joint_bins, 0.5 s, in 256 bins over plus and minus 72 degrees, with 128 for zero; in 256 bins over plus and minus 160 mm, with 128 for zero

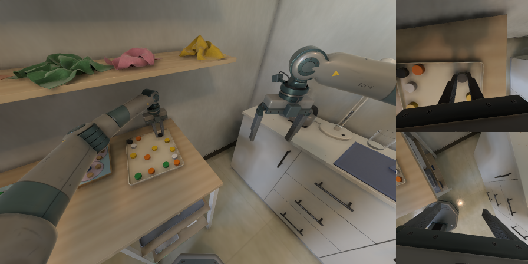R joints 106 53 -88 117 -75 98 -114, 515 -272 240, 0 0 -100, 0 -100 0, 128. L joints 74 24 -68 56 -111 95 -118, 776 255 21, -1 0 -100, 55 -83 0, 31. Torso joints 631. Base. Camera 141 0 585, 76 1 -65, 1 -100 0

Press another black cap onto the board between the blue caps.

128 128 128 128 128 128 128 255 130 139 130 144 132 135 132 1 128 128 128 128
